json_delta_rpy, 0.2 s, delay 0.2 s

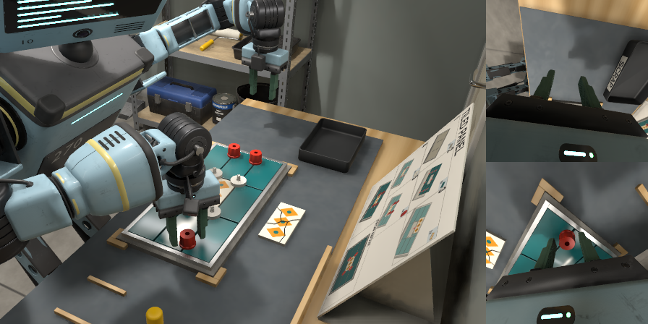R 512 -167 59, 0 0 -100, -63 -78 0, 44. L 433 347 121, 1 1 -100, 100 -8 1, 47. Base. Camera 874 -727 666, -34 76 -55, 90 44 4

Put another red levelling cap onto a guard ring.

{"right": {"position": {"x": 0.1, "y": 0.0, "z": -0.6}}}
